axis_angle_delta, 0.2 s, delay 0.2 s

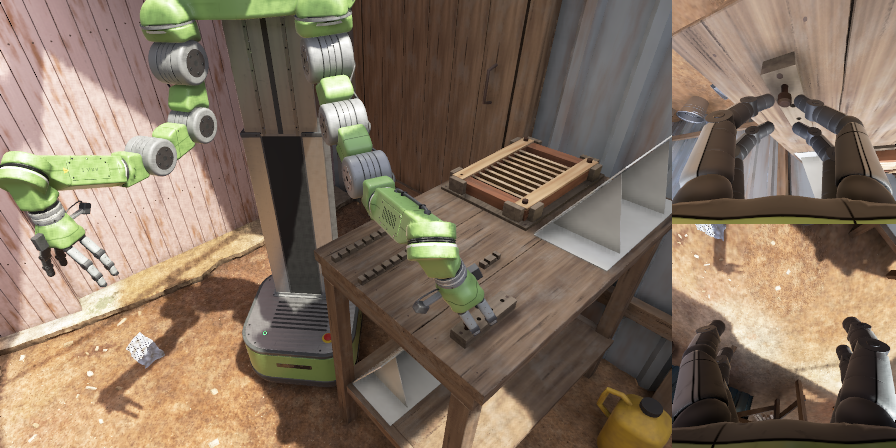R 543 -321 122, 0 0 -100, 15 99 0, 126, tips 18 -74 147, 18 74 147, -18 74 147, -18 -74 147. L 549 546 62, -20 40 -89, -91 -42 1, 21, tips 19 18 146, 18 -19 147, -18 -19 146, -18 19 147. Base. Camera 1142 397 722, -79 -16 -59, -14 99 -7

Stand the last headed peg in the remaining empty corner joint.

right position: 0.0 0.0 -0.1; thumb: 0.0 0.0 0.0; index: 0.0 0.0 0.0; middle: 0.0 0.0 0.0; ring: 0.0 0.0 0.0
left position: 0.0 0.0 -0.2; rotation: 0.26 -0.68 -0.69 0.2; gripper: 0.6; thumb: 0.0 -0.8 0.0; index: 0.0 0.8 0.0; middle: 0.0 0.8 0.0; ring: 0.0 -0.8 0.0
base: 0.0 0.0 0.0
